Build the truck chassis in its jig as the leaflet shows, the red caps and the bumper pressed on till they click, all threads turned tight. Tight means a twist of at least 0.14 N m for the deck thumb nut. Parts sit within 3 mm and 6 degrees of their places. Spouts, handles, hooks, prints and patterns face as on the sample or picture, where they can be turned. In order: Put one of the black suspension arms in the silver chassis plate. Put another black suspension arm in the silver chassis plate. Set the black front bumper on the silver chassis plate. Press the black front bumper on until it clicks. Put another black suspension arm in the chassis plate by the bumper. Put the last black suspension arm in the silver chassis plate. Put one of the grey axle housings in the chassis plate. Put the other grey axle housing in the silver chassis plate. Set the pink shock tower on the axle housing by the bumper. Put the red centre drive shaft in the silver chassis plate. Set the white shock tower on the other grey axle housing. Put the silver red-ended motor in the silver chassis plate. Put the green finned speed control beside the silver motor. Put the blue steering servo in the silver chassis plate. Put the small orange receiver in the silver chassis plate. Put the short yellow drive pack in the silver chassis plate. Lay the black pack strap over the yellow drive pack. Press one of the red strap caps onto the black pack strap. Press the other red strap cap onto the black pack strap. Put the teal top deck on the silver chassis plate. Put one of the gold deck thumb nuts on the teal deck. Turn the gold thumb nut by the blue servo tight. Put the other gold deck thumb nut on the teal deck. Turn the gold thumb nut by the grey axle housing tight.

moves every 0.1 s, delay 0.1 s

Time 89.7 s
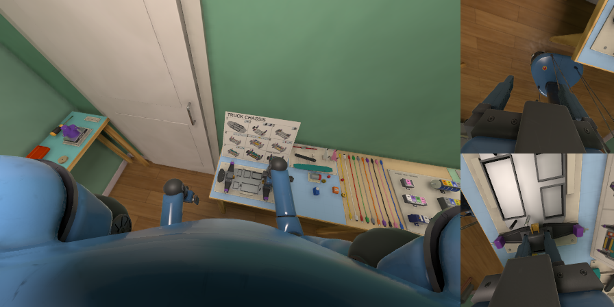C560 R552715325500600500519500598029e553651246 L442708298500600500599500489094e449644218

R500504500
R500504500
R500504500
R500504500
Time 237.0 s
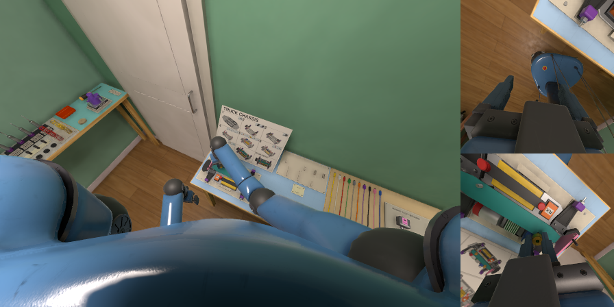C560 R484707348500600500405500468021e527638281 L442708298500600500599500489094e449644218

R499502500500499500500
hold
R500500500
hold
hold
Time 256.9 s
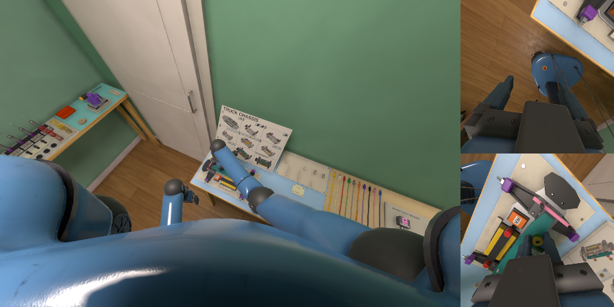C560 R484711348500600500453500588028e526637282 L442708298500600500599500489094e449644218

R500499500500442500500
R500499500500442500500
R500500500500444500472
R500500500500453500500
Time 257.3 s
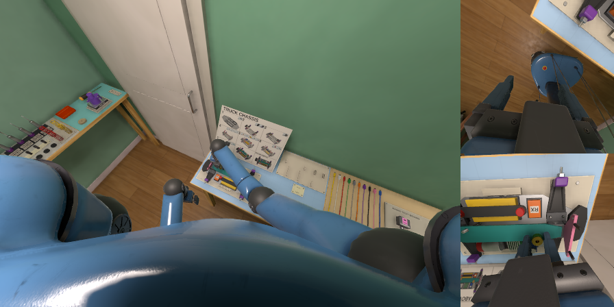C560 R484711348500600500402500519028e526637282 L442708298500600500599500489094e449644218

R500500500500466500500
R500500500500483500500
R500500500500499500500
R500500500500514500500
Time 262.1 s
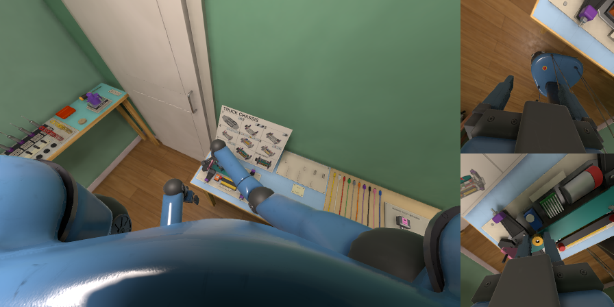C560 R484712348500600500571500429029e526637282 L442708298500600500599500489094e449644218

R501499500500444500500
R501500500500444500500
R500500500500444499500
R500500500500443499500
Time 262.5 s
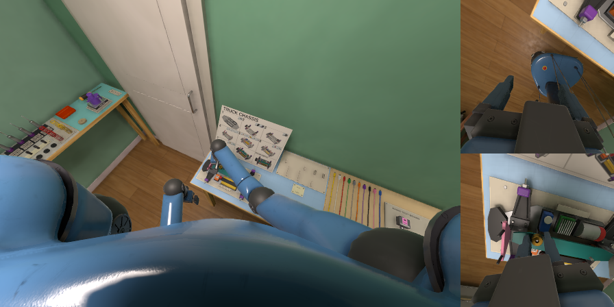C560 R484712348500600500600500508029e527637282 L442708298500600500599500489094e449644218

R500500500500443500500
R500500500500444500500
R500499500500444500500
R500499500500444500500
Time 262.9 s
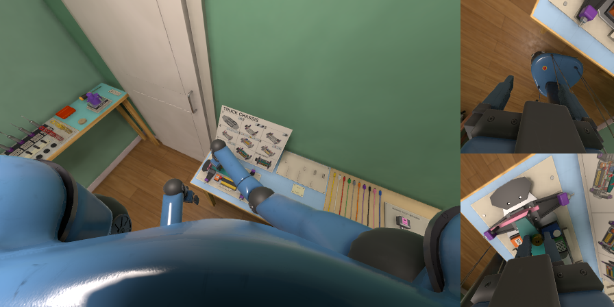C560 R484712348500600500557500582029e526637282 L442708298500600500599500489094e449644218

R500500500500444500500
R500500500500444500500
R500500500500443500500
R500500500500444500500
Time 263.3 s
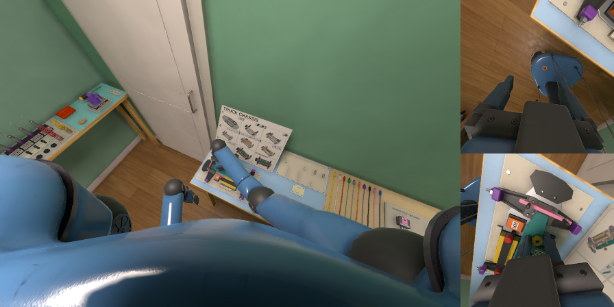C560 R484712348500600500475500597029e526637282 L442708298500600500599500489094e449644218

R500500499500444500500
R500499500500445500472
R500499500500455500500
R500500500501469500500
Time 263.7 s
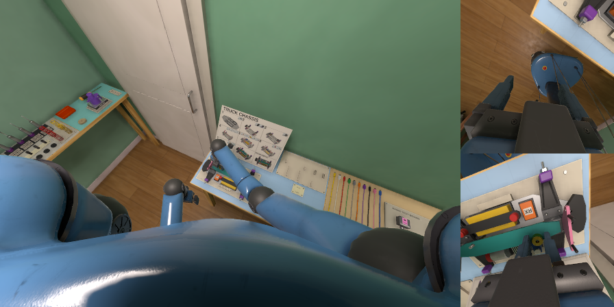C560 R484711348500600500411500546029e526637282 L442708298500600500599500489094e449644218

R500500499501485500500
R500500499500500500500
R500500500499512500500
R500500500500522500500
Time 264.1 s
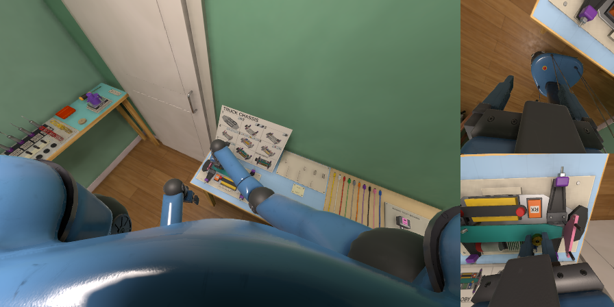C560 R484712348500600500405500532021e526637282 L442708298500600500599500489094e449644218

R500500500500537500500
R500500500500550500500
R500500500500556500500
R500500500500557500500
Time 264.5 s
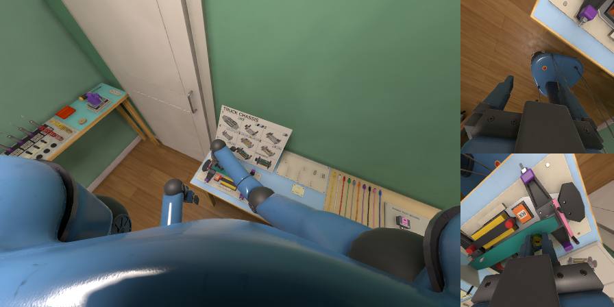C560 R484712348500600500442500582020e526637282 L442708298500600500599500489094e449644218

R500500500500556500500
R500500500500556500500
R500499500500556500500
R500499500500556500500
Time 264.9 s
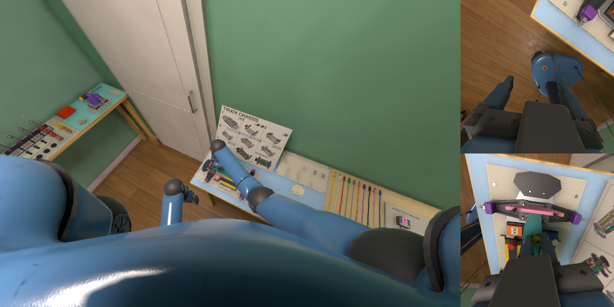C560 R484712348500600500525500597020e526637282 L442708298500600500599500489094e449644218

R500499500500557500500
R500499500500557500500
R500499500500556500500
R500499500500556500500
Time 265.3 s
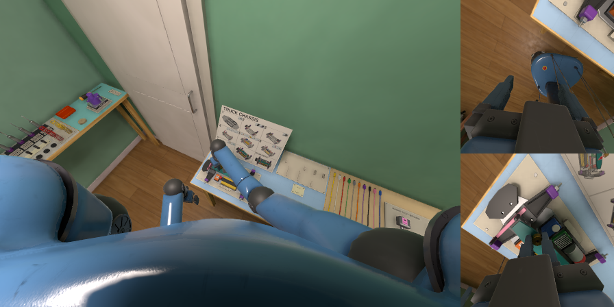C560 R484712348500600500590500544020e526637282 L442708298500600500599500489094e449644218

R500499500500557500500
R500499500500556500500
R500499500500545500500
R500499500500533500500
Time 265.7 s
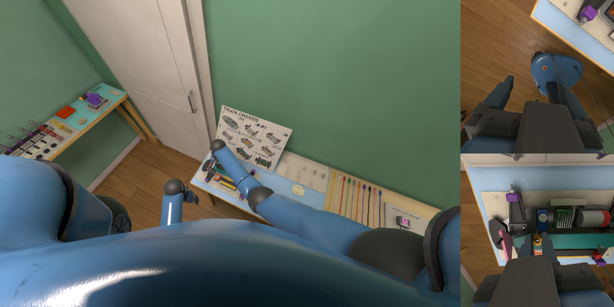C560 R484712348500600500593500464021e526637282 L442708298500600500599500489094e449644218

R500499500500519500500
hold
hold
hold
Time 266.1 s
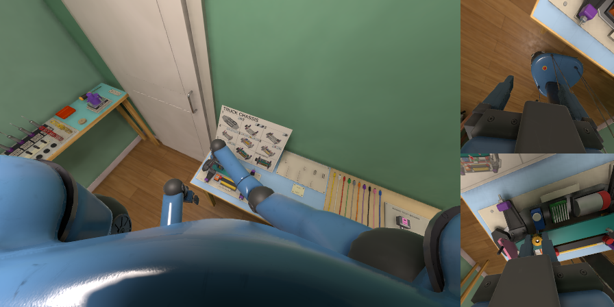C560 R484712348500600499583500445021e526637282 L442708298500600500599500489094e449644218

hold
R500500500500501500510
hold
hold
hold
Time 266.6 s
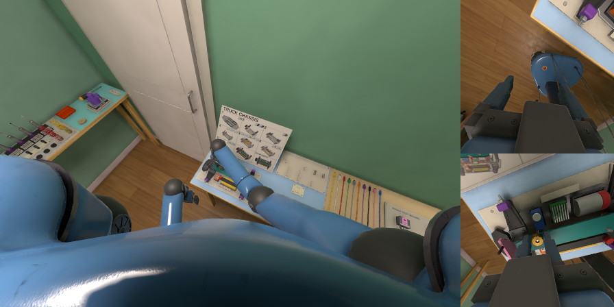C560 R484712348500600499583500444031e526637283 L442708298500600500599500489094e449644218

hold
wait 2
R500499499
hold
R500500499
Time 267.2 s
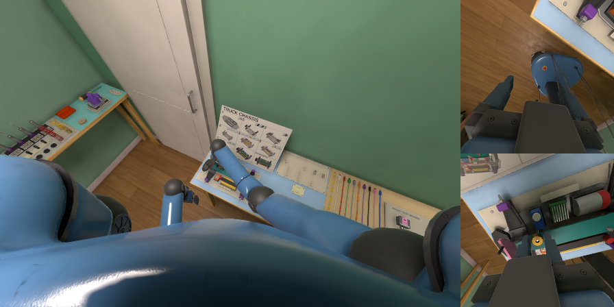C560 R484712348500600500583500444031e526637283 L442708298500600500599500489094e449644218

hold
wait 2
R501495500
R501488500
R504479498
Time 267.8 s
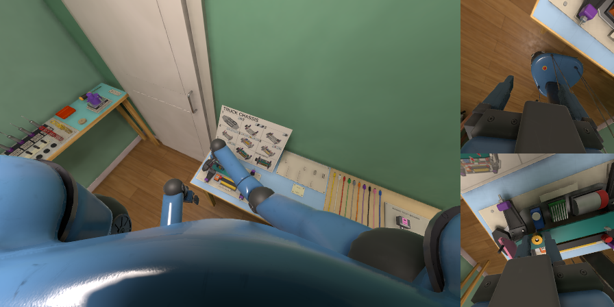C560 R484710348500600499583500444031e526637282 L442708298500600500599500489094e449644218

R509472495500500500505
R519471491
R529475487500499500500
R541485482
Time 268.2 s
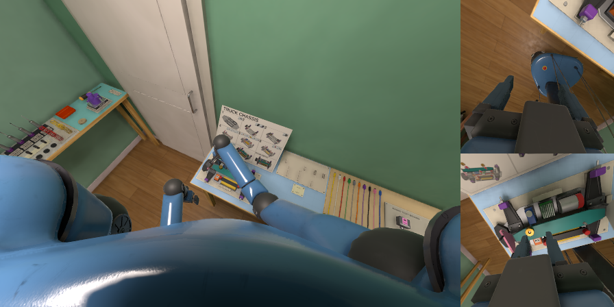C560 R490698345500600500583500444036e531641278 L442708298500600500599500489094e449644218

R549493477500499499500
R553498475500499499500
R554500475500498500500
R554501475
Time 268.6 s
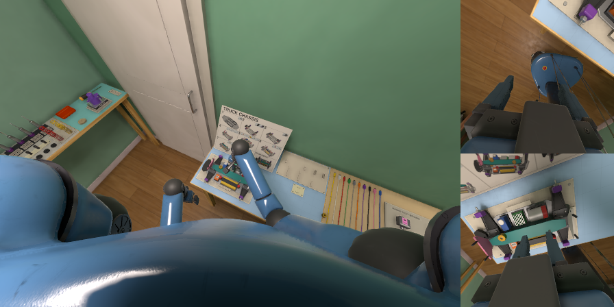C560 R511695335500600500584500446036e542648264 L442708298500600500599500489094e449644218

R555501475499499499500
R555501474499499499500
R555500475500498499500
R555500475
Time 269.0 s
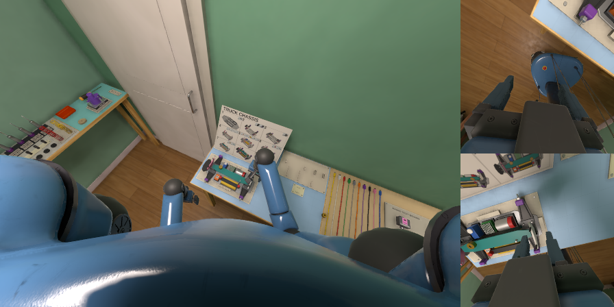C560 R535695324499600500585501448036e551651249 L442708298500600500599500489094e449644218

R555501475500499499500
R555501474499499499500
R555501474499498499500
R555501475
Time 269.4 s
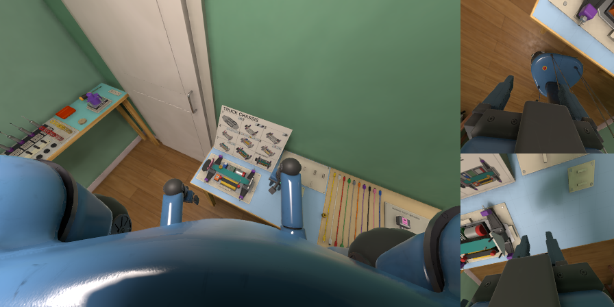C560 R560695313500600500586500450036e552651236 L442708298500600500599500489094e449644218

R555500475500499499500
R555500475500498499500
R555501475
R555501475499499499500
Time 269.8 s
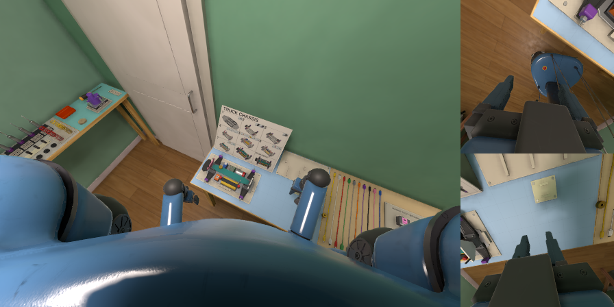C560 R584695302499600500588501452036e548651231 L442708298500600500599500489094e449644218

R555502475499499499500
R556507475500498499500
R555514475
R550524477499499499500
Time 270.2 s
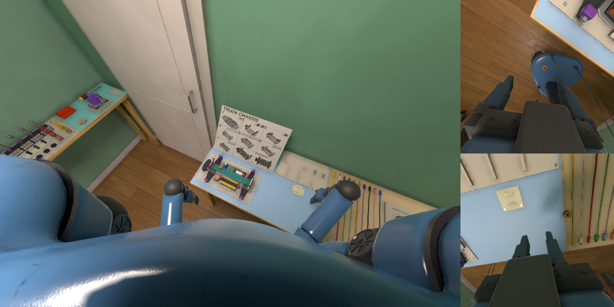C560 R608697290499600501589501454036e548651237 L442708298500600500599500489094e449644218

R543532480499499499500
R534535484
R524533489
R513523495
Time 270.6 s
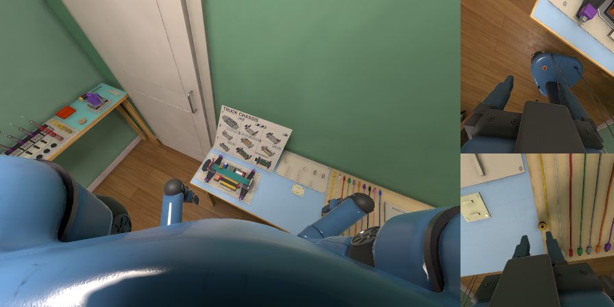C560 R625711282499600500589501455036e555651242 L442708298500600500599500489094e448644218

R505513498500499499500
R501506499
hold
R500501500
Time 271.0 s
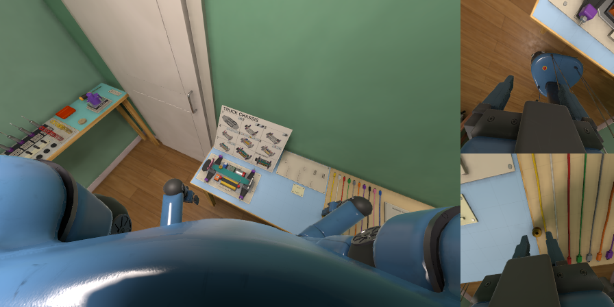C560 R627717281500600500590500456036e557651243 L442708298500600500599500489094e449644218

hold
hold
hold
hold
R500503500
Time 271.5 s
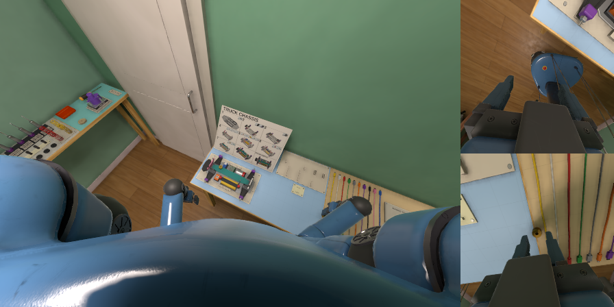C560 R627717281500600500590500456036e557651243 L442708298500600500599500489094e448644218

R500507499
R500512499
R500515500
R500513500
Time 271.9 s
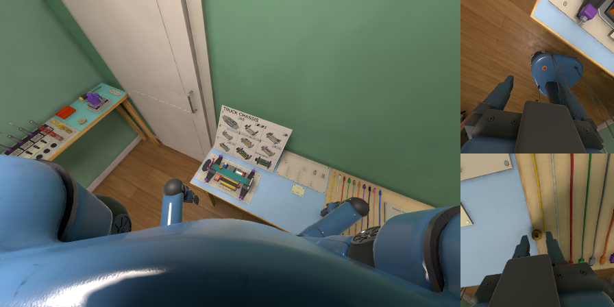C560 R627721281500600500590500456036e557651243 L442708298500600500599500489094e449644218

R500509500
hold
hold
R500500500500500500464
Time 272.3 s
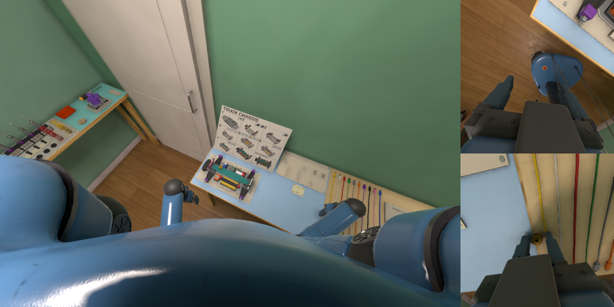C560 R627724281500600500590500456036e558651244 L442708298500600500599500489094e449644218

hold
hold
hold
hold
hold
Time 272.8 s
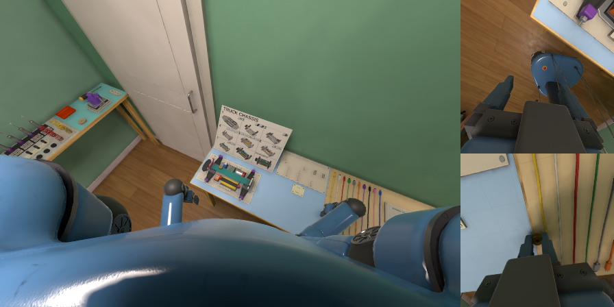C560 R627724281500600500590500456021e558651244 L442708298500600500599500489094e449644218

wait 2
R500494500
R499488500
R498479500500499500500
R496469501500497500500
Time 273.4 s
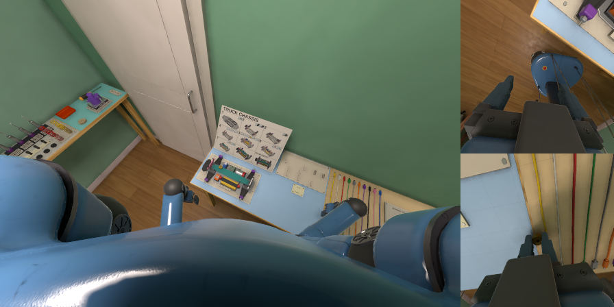C560 R627722281500600500590500456020e557651243 L442708298500600500599500489094e448644218

R490462504500490500500
R482460507500483501500
R473464511500474501500
R465471514500467500500
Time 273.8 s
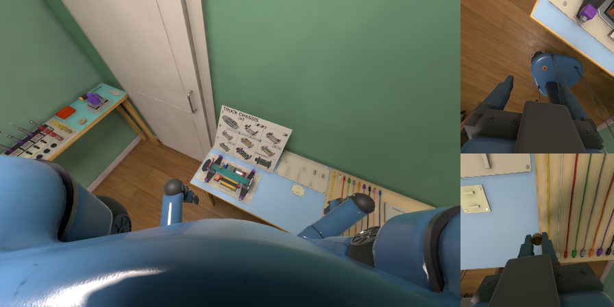C560 R622706283500600500595500469020e554651242 L442708298500600500599500489094e448644218

R459481516499462500500
R456490518499459501500
R456497518500457501500
R456500518501457501500
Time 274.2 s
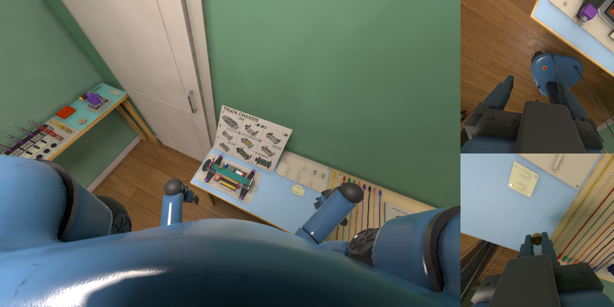C560 R605697290501600499597499524020e548651236 L442708298500600500599500489094e449644218

R456501518500458501500
R456501518500457501500
R456500518501457501500
R456500518500458501500
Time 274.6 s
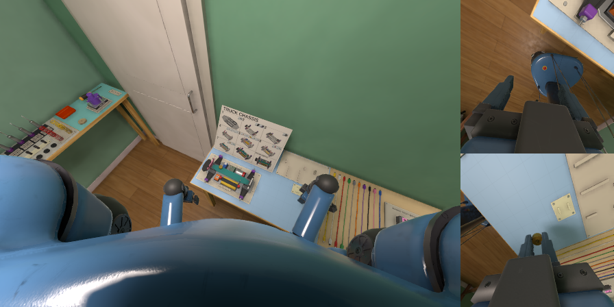C560 R586697298501600499562500579020e546650230 L442708298500600500599500489094e449644218

R455501517500458501500
R455501518500457501500
R456501518500457501500
R456501518500458501500
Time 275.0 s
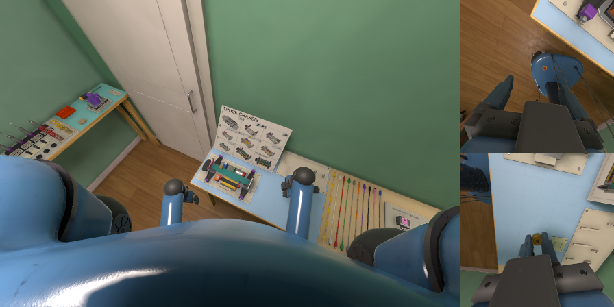C560 R566696306501600500502500600020e550650229 L442708298500600500599500489094e449644218

R455500518501458501500
R455500518500457501500
R455500518500457500500
R456501518500458501500
